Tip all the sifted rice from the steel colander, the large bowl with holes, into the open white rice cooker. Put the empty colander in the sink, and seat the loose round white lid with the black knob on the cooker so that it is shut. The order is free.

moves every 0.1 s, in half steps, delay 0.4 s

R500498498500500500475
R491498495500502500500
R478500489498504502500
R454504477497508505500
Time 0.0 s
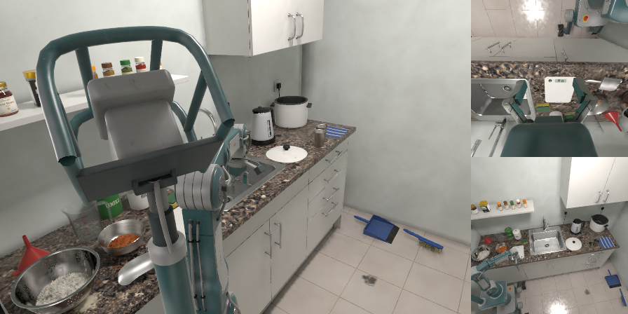C525 R494634483500600500441500419070

R428506467497512507500
R412508460495516507500
R406510457493518507500
R403512455493518509500
R402510458495518509500
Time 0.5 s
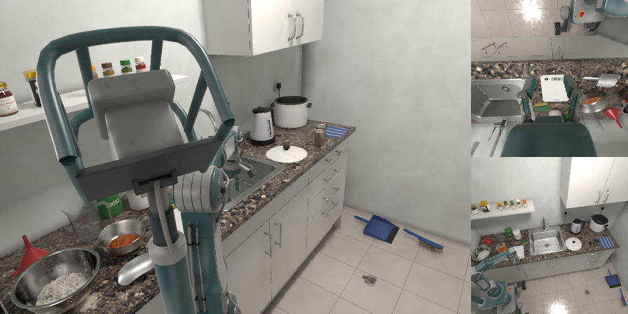C525 R486635480498600499438498422045

R402510458495518509500
R402510458494518511500
R404510457494518511500
R403510455493516509500
R403512453493516509500
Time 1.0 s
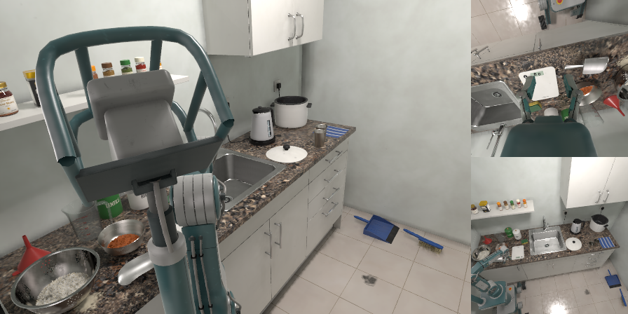C525 R457639467490599495425489435045

R403510455495518509500
R403510455496518511500
R403510455494518511500
R404510457493518509500
R402510458493518509500
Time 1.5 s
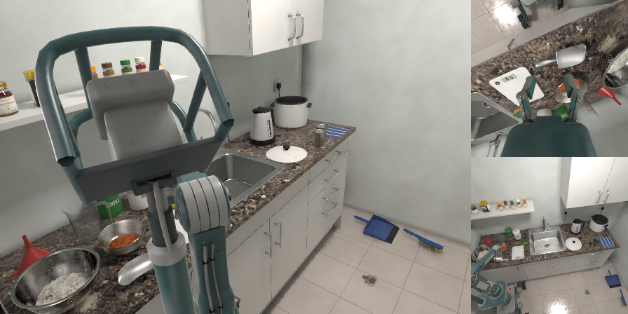C525 R430643455481598492417480449045

R404510457494518511500
R404512457496518511500
R413520464496518511500
R424534470493518509500
R446538481495514509500
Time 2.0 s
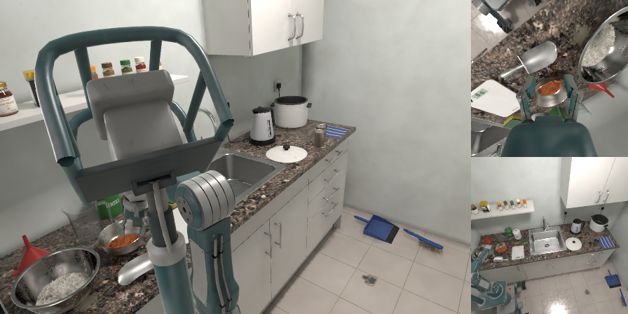C525 R403646443471595491411470465045

R470534491497510507500
R488520498499506504500
R496506501
hold
hold
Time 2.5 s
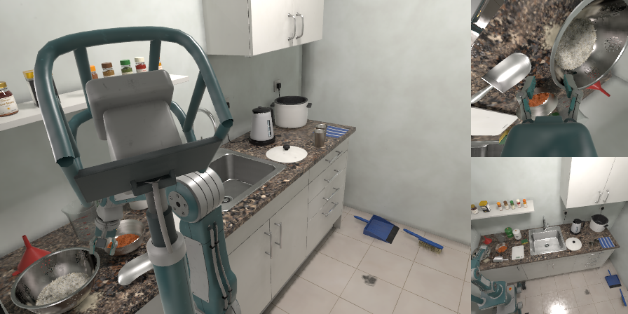C525 R386654436464593492410463478045

hold
R502498500
R504496501
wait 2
R502498500
R496508501
R490522500
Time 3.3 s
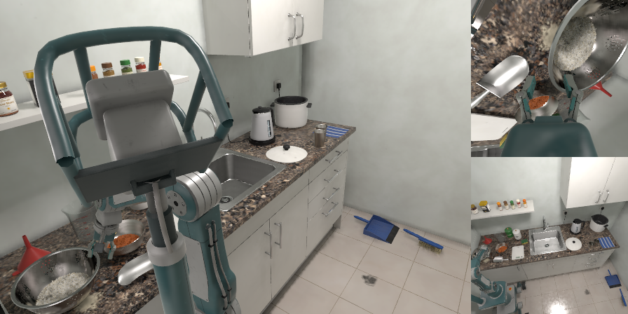C525 R385656435463593492410462479045

R482542499
R474558500
R472564501
R475560498
R481550497
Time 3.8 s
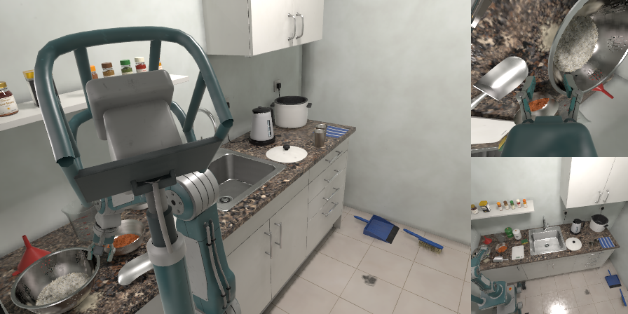C525 R383660435463593492410462479045

R486536498500500500460
R491522497500500502460
R496512499500500502460
R500504500500500500470
hold
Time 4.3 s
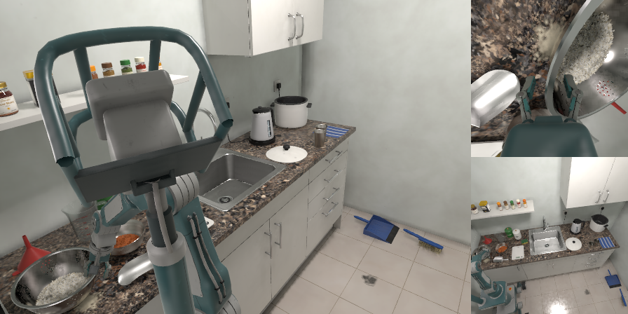C525 R376676435463593492410462479045

hold
hold
hold
R502484502
R505468503
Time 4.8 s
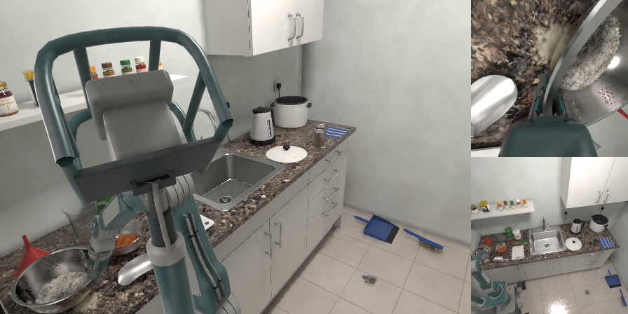C525 R374679435464593492410463479005

R505444505499502504500
R507426507
R518414511499502504500
R533416517499504504500
R551422524501508504500
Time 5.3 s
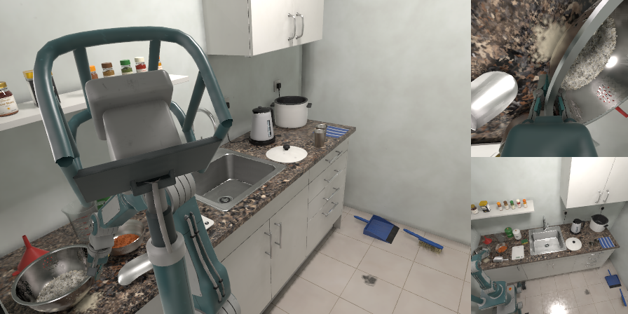C525 R375674435464593492409464480005

R563428528501510504500
R570428531501510504500
R572430533499512504500
R575430534499512504500
R575432534501512504500
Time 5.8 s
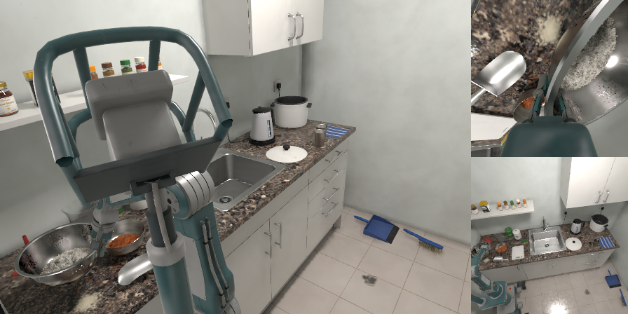C525 R383655440464593493408463484005

R574432532501512504500
R572430533500512502500
R570432531500510502500
R566438530501510504500
R548454522501508504500
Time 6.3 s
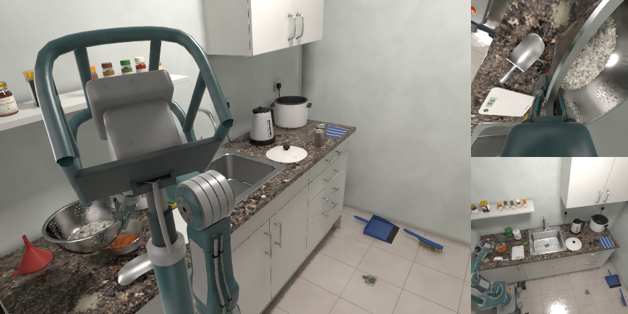C525 R403637449463593497407463494005

R531468515501506504500
R515482508
hold
hold
hold
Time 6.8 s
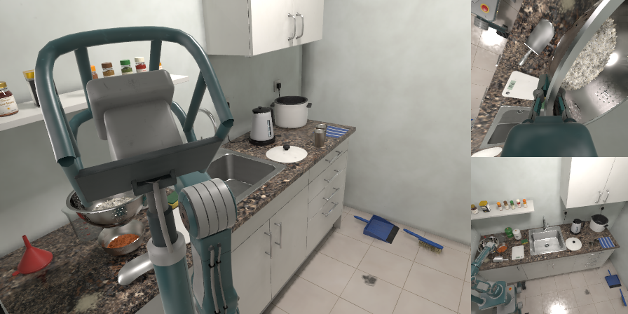C525 R420622456463593500407463502005

hold
R502496500501500506500
R500496500
hold
hold
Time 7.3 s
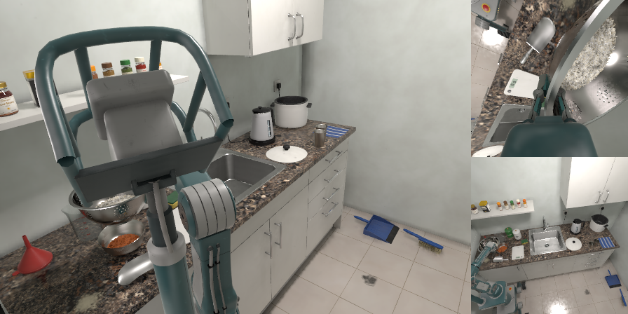C525 R421622456463593501407463502005

hold
B500497500
B499489499
R504494501 B499478497
B498465496
B497454495
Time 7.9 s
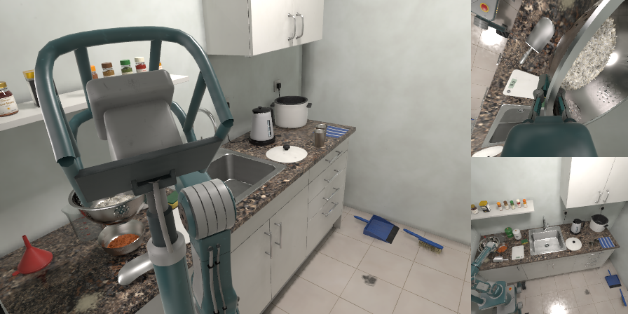C525 R420622456462593501407462502005

B496446494
B496442493
B496439492
B496437492
B496437493
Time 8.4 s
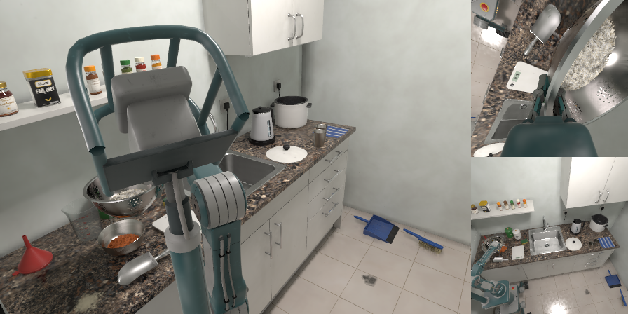C525 R430622467462593501407462503005

B497439493
B497444493
B497451494
B497460495
B498470496
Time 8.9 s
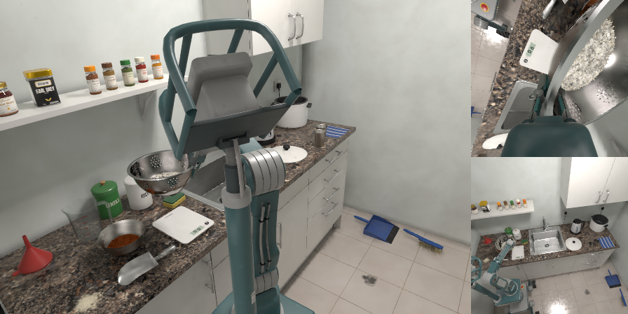C525 R457622498462593502408462506005

B499481498
B500492499
B500497500
B500495500
B500489500
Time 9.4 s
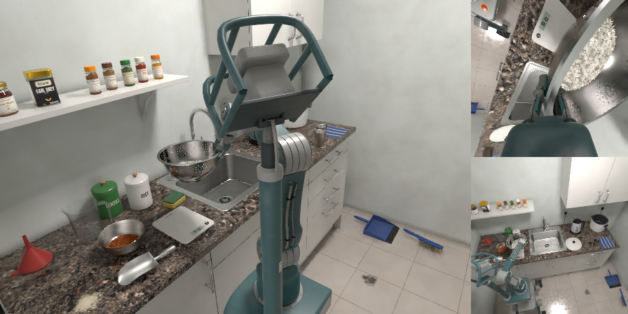C525 R474622516462592503408462508005

B500484500
B500479500
B500475499
B500472499
B500469500
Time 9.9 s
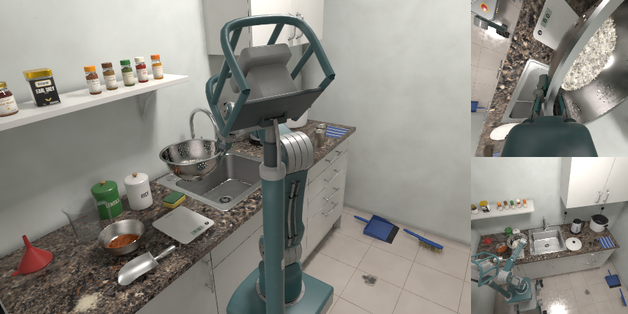C525 R475622518462593503408462508005

B500466500
B500462500
B500459500
B500455499
B500451499
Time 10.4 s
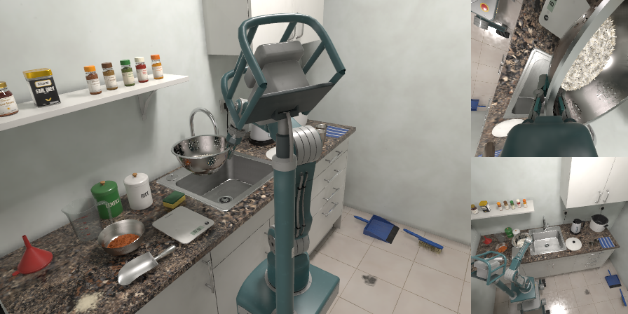C525 R485622530462593503408462508005

B500447500
B500444500
B500442499
B500439499
B500437500
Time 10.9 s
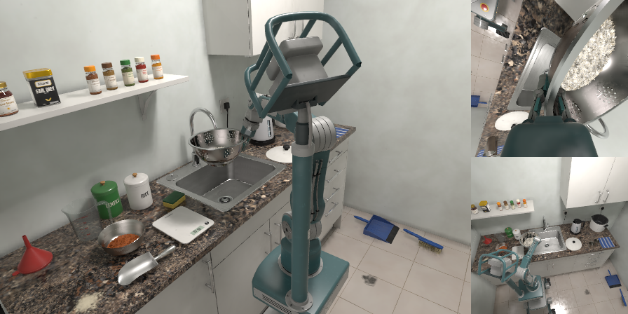C525 R500622548462593503408462508005

B499435500
B499433499
B500431499
B501429499
B500428499
